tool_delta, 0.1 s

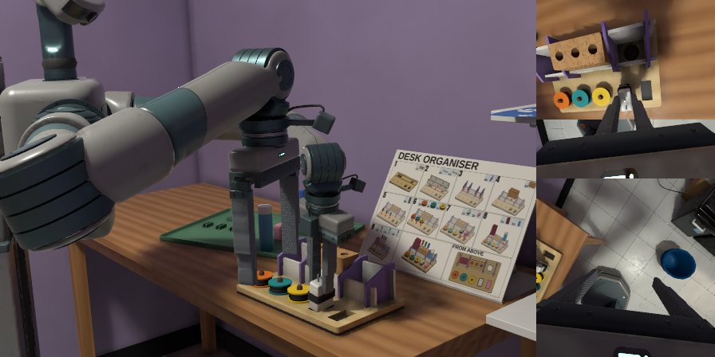R -9 298 893, 0 100 0, -44 0 -90, 128. L 87 473 1257, -2 98 18, 64 16 -76, 26. Base. Camera 1269, -1 20 98, 100 4 0

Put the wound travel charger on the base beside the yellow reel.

R500500500 L500499504494497500489 B500500500
